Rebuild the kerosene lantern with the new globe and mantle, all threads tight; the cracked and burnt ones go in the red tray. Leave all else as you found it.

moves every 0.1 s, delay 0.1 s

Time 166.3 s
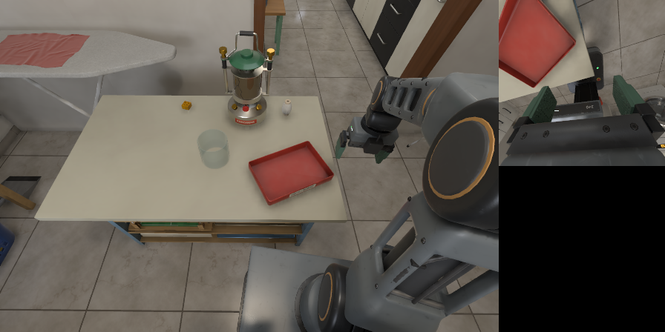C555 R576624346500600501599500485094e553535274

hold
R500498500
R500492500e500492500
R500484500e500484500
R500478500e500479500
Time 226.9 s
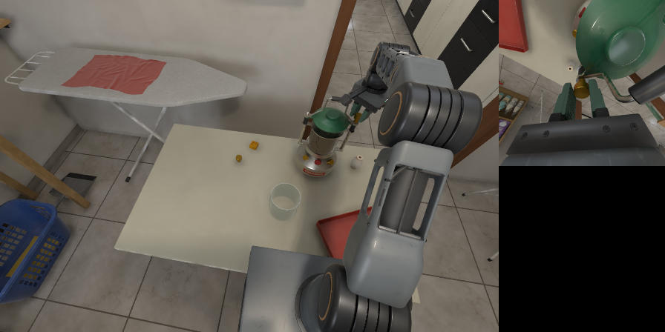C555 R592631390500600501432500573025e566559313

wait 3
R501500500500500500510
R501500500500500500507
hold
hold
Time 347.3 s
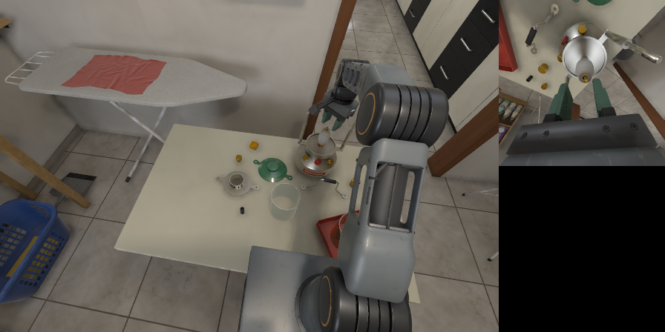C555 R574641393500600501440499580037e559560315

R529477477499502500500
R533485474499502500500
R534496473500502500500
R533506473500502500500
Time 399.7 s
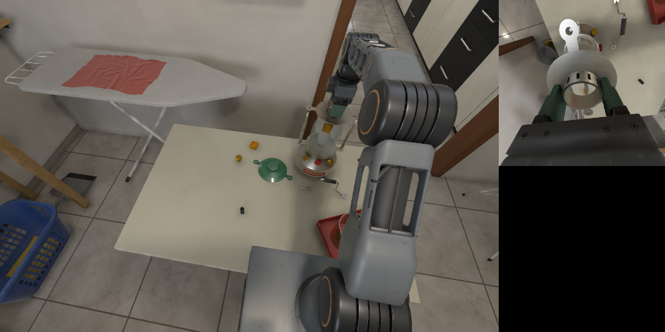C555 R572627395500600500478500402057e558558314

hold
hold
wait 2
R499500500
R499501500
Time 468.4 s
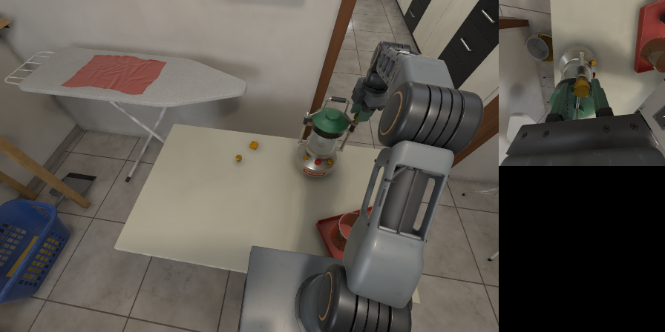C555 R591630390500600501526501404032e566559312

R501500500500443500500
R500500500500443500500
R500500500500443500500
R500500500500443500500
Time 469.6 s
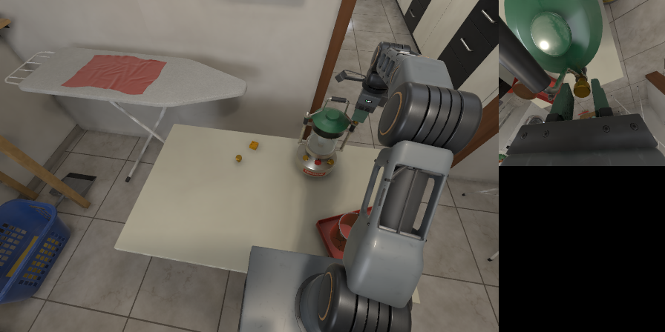C555 R592631390500600500537500593032e566559313

R500501500500477500500
hold
R500500500
hold
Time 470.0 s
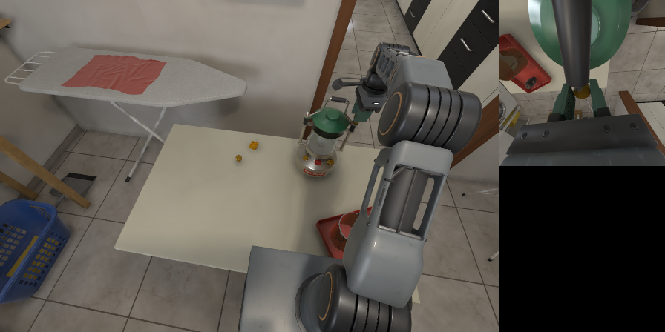C555 R592631390500600500507500600026e566559313

hold
R500499500500512500500
R500499500500534500500
R500499500500551500500
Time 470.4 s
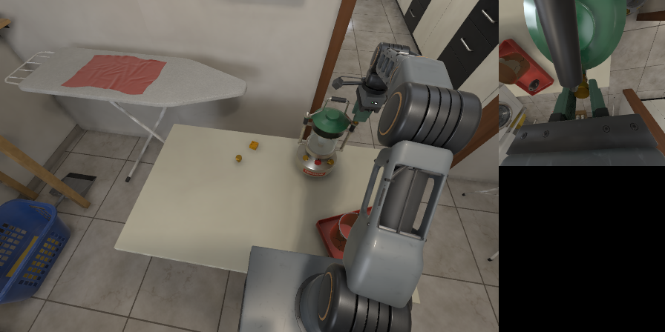C555 R592631390500600500520500598025e566559313

R500499500500557500500
R500499500500557500500
R500499500500558500500
R500500500500558500500
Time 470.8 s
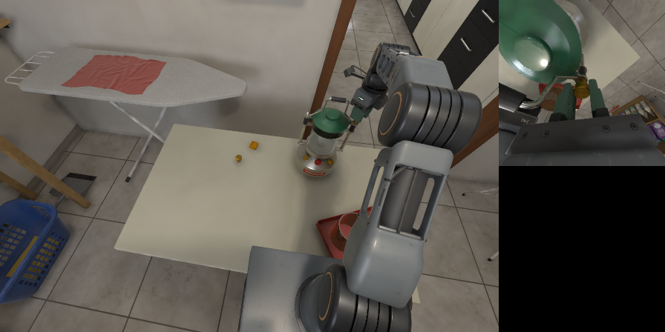C555 R592631390500600500585500553025e566559313

R500500500500557500500
R500500500500557500500
R500499500500557500500
R500499500500558500500
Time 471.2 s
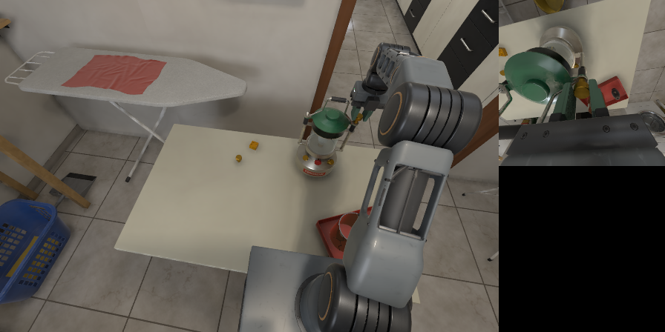C555 R592631390500600501596500473025e566559313

R500499500500557500500
R500500500500557500500
R500500500500557500500
R500500500500557500500
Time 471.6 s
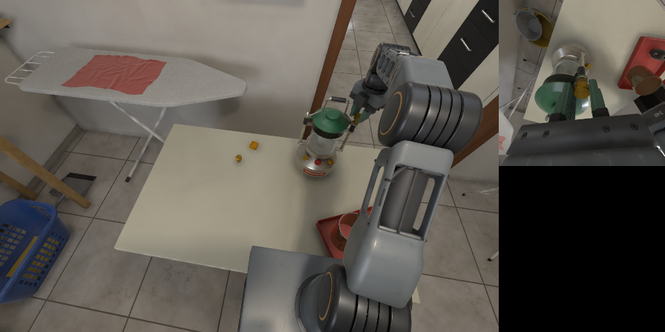C555 R592631390500600501545501411025e566559312

R500499500500558500500
R500499500500558500500
R500499500500557500500
R500500500499557500500
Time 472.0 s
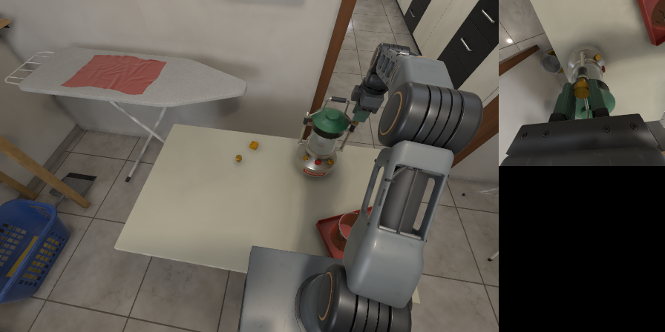C555 R592631390500600501464501407025e566559312

R500500499499557500500
R500500499500557500500
R500499499500558500500
R500499499500545500500
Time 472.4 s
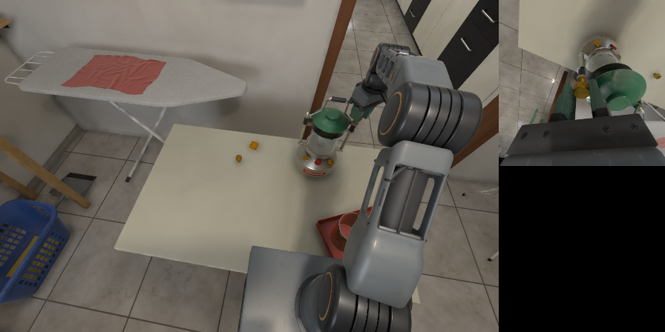C555 R592631390500600501407501464025e566559312

R500499499500522500500
hold
hold
R500499499500500500510
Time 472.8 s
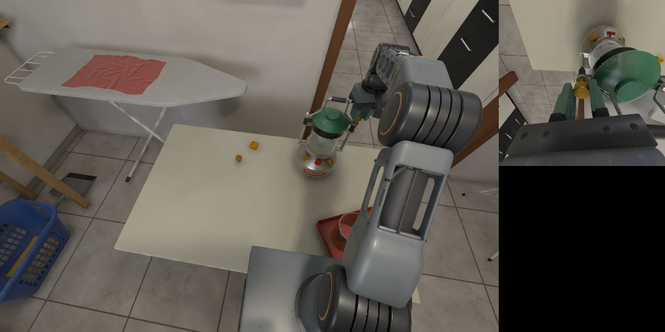C555 R592631390500600501400500494025e566559312

R500499499500500500507
hold
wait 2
R500500500
R500501501500496500500
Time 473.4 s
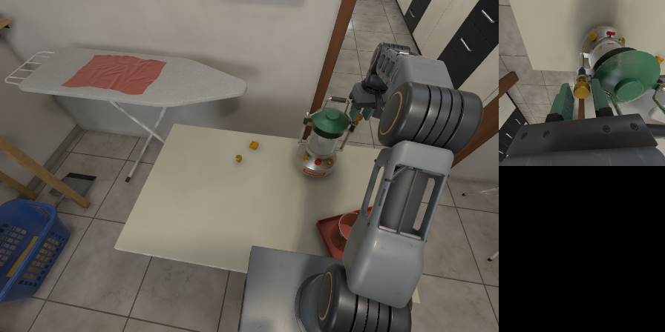C555 R592631390500600501400500494032e566559312

R500500500500476500500
R500498500500455500500
R500498500500444500500
R500498500500442500500
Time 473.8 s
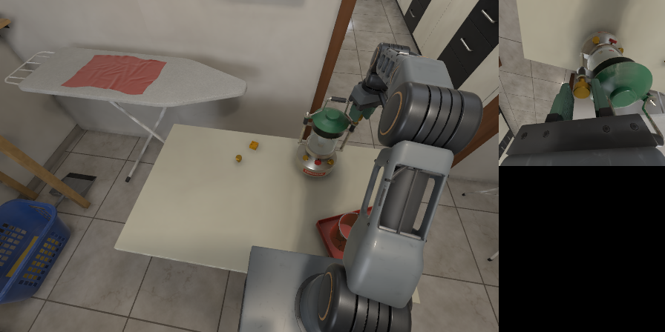C555 R592631390500600501408501462032e566559312

R500499500500441500500
R500499500500441500500
R500500500500442500500
R500500500500442500500
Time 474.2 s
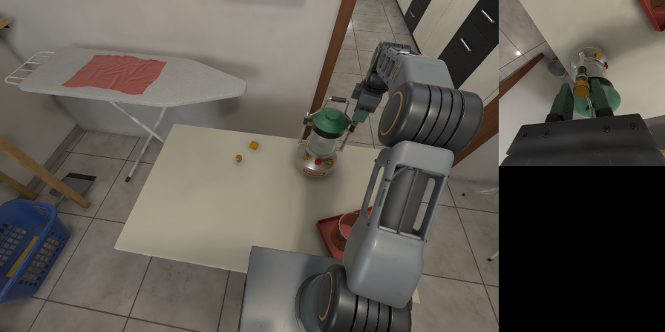C555 R592630390500600501468501405032e566559312

R500500500500442500500
R500500500500441500500
R500500500500441500500
R500500500500441500500
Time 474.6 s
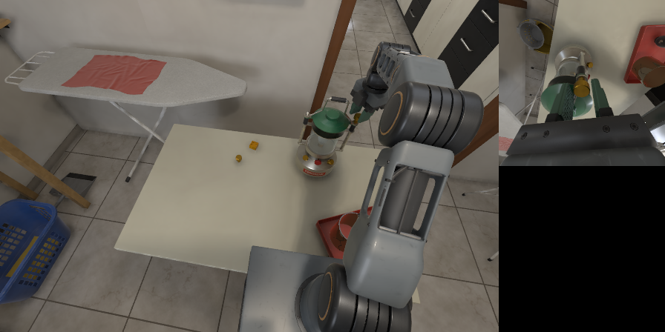C555 R592630390500600501550501413032e566559312

R500500500500442500500
R500500500500442500500
R500500500500441500500
R500500500500441500500
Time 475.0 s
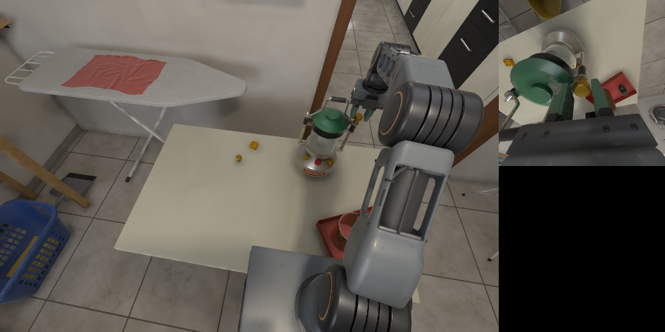C555 R591630390500600501598500480032e566559312

R500500500500442500500
R500500500500442500500
R500500500500441500500
R500500500500441500500
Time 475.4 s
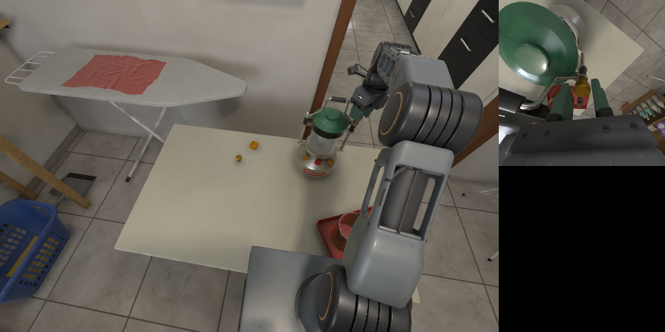C555 R591630390500600501580500560032e566559312

R500500500500442500500
R500501500500442500500
R500502500500441500500
R500502500500445500468
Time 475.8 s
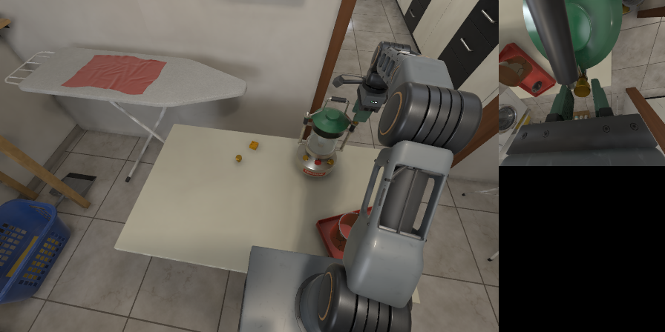C555 R591630390500600500507500600032e566559313

R500501500500464500500
hold
hold
hold
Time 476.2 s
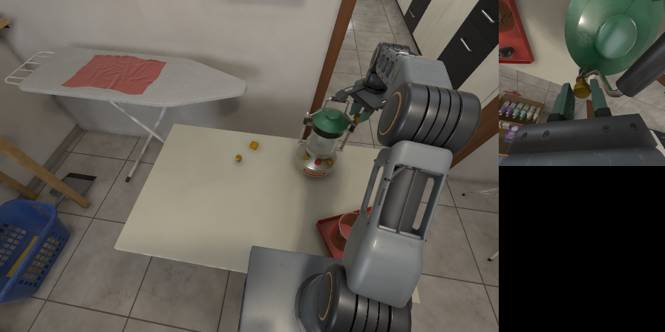C555 R591631390500600500456500590026e566559313

hold
R500500500500504500500
R500500500500522500500
R500500500500543500500
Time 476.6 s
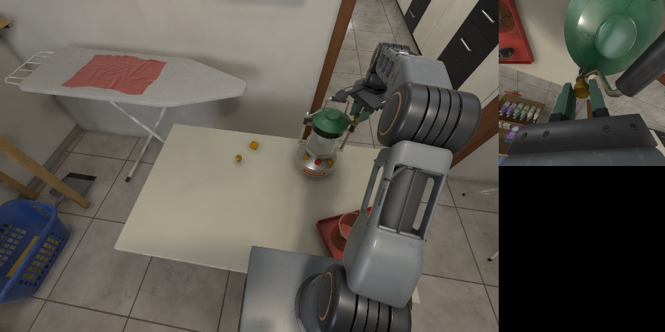C555 R591631390500600500458500591025e566559313

R500500500500553500500
R500500500500555500500
R500500500500556500500
R500500500500556500500
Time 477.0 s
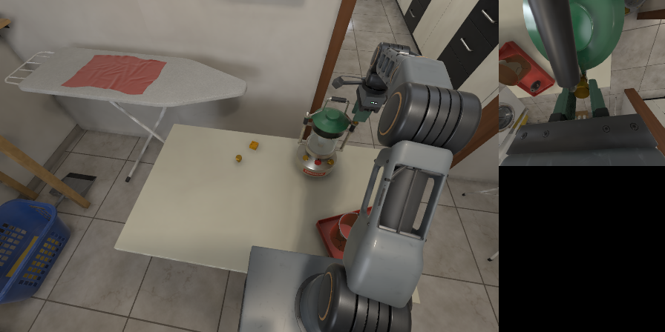C555 R591631390500600500526500597025e566559313

R500500499500556500500
R500500499500556500500
R500500499500556500500
R500500499500556500500
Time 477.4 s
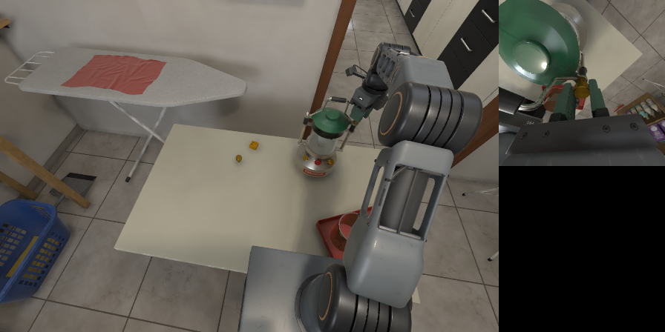C555 R591631390500600501588500548025e566559312

R500500499499556500500
R500500499499555500500
R500500499500556500500
R500500499500556500500
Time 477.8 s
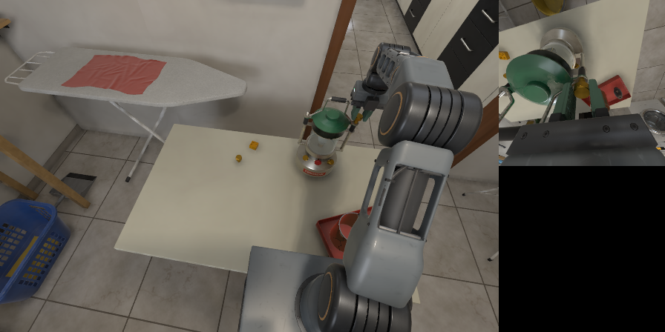C555 R592631390500600501595501469025e566559312

R500500499499555500500
R500500499499556500500
R500500499500556500500
R500500500500556500500
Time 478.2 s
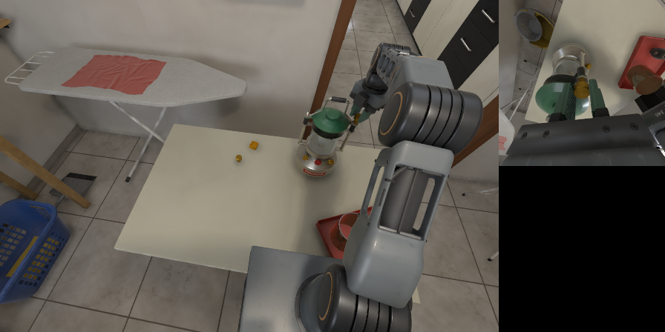C555 R592631390500600501543501410025e566559312

R500500500500556500500
R500500500500553500500
R500500500500543500500
R500500500500532500500
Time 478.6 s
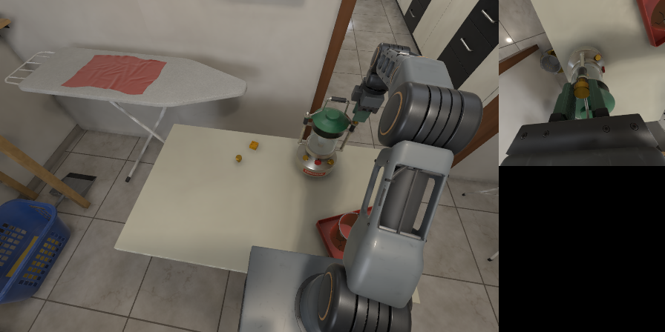C555 R592631390500600501466501406025e566559312

R500500500500525500500
R500500500500524500500
R500500500499524500500
R500500500500522500500
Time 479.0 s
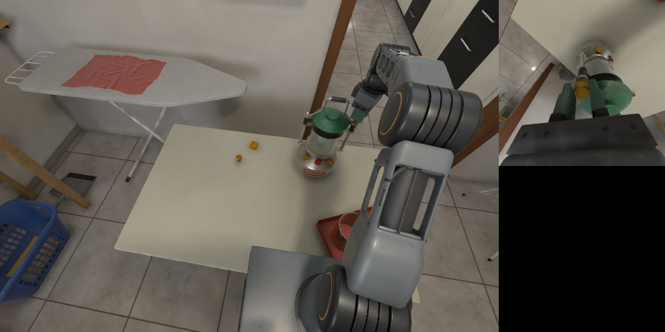C555 R592631390500600501431501428025e566559312

R500500500500514500500
R500500500500506500500
hold
hold
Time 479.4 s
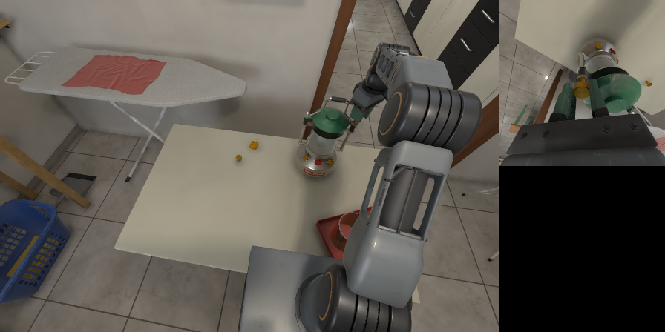C555 R592631390500600501417501444025e566559313

R500500500500501500510
hold
hold
hold
hold
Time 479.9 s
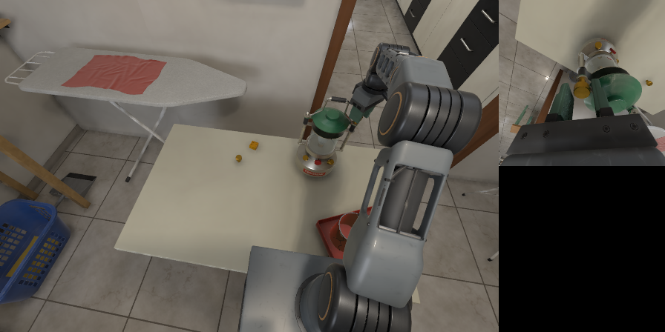C555 R592631390500600501417501444035e566559313

hold
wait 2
R500489500
R500477500
R500464500
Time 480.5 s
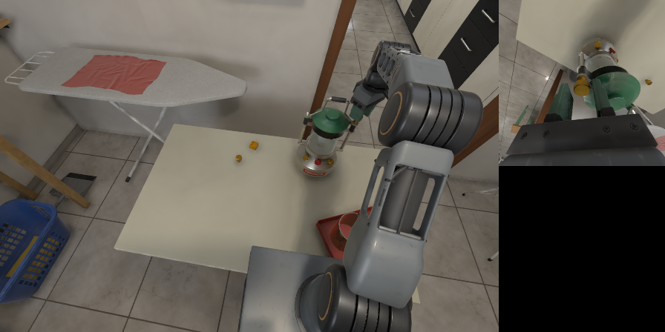C555 R592628390500600501417501445035e566559312

R500458500500499500500
R497458501500495500500
R493464500500491500500
R488473501500484500500
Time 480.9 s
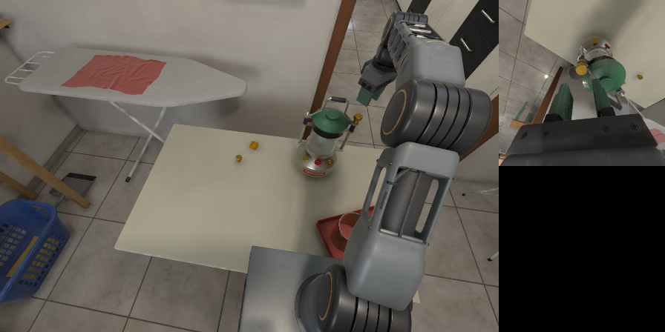C555 R591612391500600501420501441035e565556310

R483481501500478500500
R477489502500474500500
R471495502500471500500
R463505502499468500500
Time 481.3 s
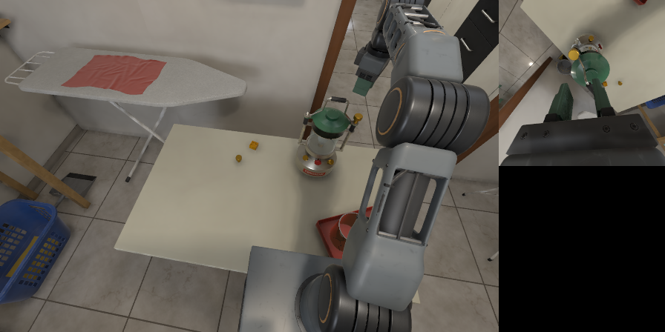C555 R582604391501600501443501418035e562554309

R455513503499466500500
R447522503500464500500
R443529503500464501500
R442535503500466501500
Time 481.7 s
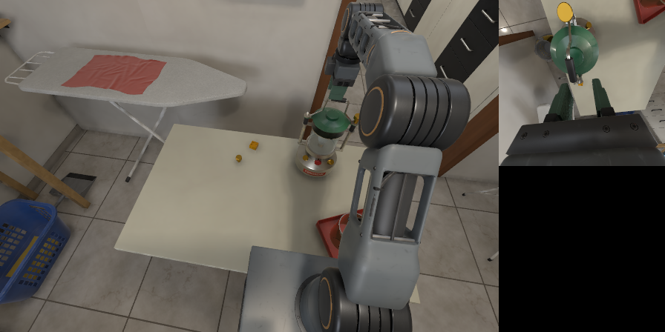C555 R563611392501600501491501400035e554552308

R444538503500468501500
R445540503500469500500
R447542503500470500500
R448544503500471501500
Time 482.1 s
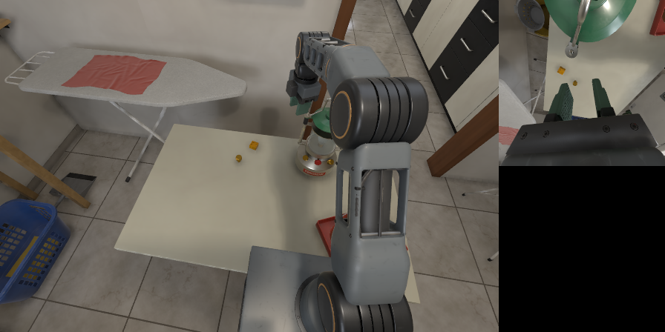C555 R539627394500600500537500407035e545555312

R450545502500471501500
R452547502500471501500
R452549503501470500500
R454551503501470500500
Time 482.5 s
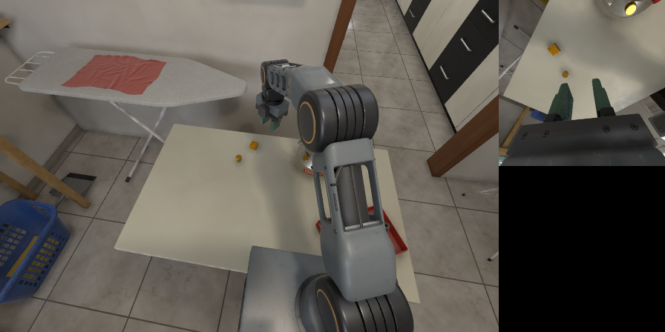C555 R518647395500600500573500431035e536563318

R456552502500469500500
R459554502500467501500
R462555503500465501500
R470552502500469501500
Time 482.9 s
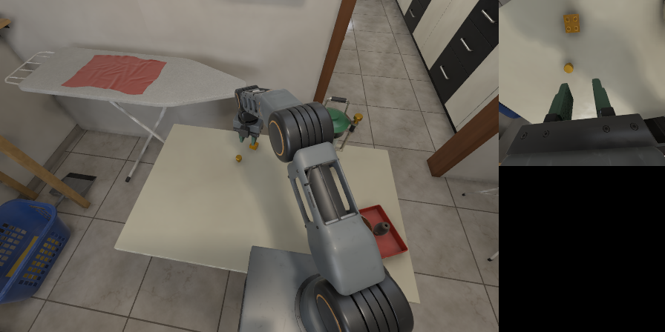C555 R499669396500600500596500472035e525578324

R478546501500475500500
R488534501501485500500
R494523501501493500500
R498513501
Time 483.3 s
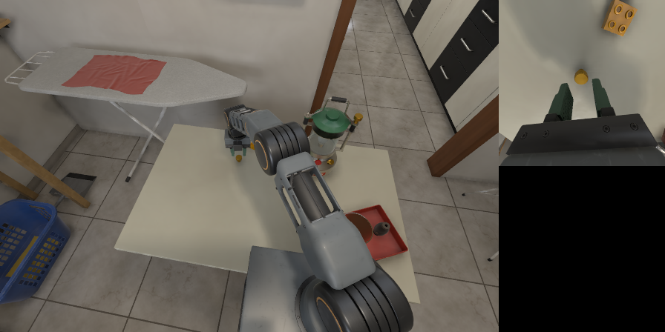C555 R491687397500600500600500503035e519594328

R500508500
hold
hold
hold
